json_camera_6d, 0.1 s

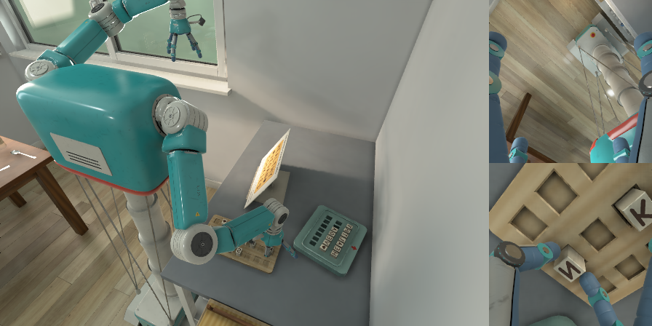R 96 322 954, -1 77 64, 38 -59 72, 29, tips 0 -21 123, 94 0 110, 0 21 123, -96 0 108. L -244 -444 1029, 1 76 65, 92 24 -30, 126, tips 0 73 123, 73 0 123, 0 -73 123, -73 0 123. Base. Camera 894, 0 -76 -65
{"right": {"position": [0.096, 0.322, 0.954], "rotation": [-0.925, -0.246, 0.290, 0.380, -0.586, 0.715], "gripper": 0.029, "thumb": [0.000, -0.021, 0.123], "index": [0.094, 0.000, 0.110], "middle": [0.000, 0.021, 0.123], "ring": [-0.096, 0.000, 0.108]}, "left": {"position": [-0.244, -0.444, 1.029], "rotation": [0.385, -0.600, 0.701, 0.923, 0.244, -0.298], "gripper": 0.126, "thumb": [0.000, 0.073, 0.123], "index": [0.073, 0.000, 0.123], "middle": [0.000, -0.073, 0.123], "ring": [-0.073, 0.000, 0.123]}, "base": [0.000, 0.000, 0.000]}

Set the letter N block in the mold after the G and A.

{"right": {"position": [0.096, 0.322, 0.954], "rotation": [-0.925, -0.246, 0.291, 0.381, -0.586, 0.715], "gripper": 0.027, "thumb": [0.000, -0.020, 0.123], "index": [0.097, 0.000, 0.108], "middle": [0.000, 0.019, 0.123], "ring": [-0.097, 0.000, 0.109]}, "left": {"position": [-0.244, -0.444, 1.029], "rotation": [0.385, -0.600, 0.701, 0.923, 0.244, -0.298], "gripper": 0.126, "thumb": [0.000, 0.073, 0.123], "index": [0.073, 0.000, 0.123], "middle": [0.000, -0.073, 0.123], "ring": [-0.073, 0.000, 0.123]}, "base": [0.000, 0.000, 0.000]}
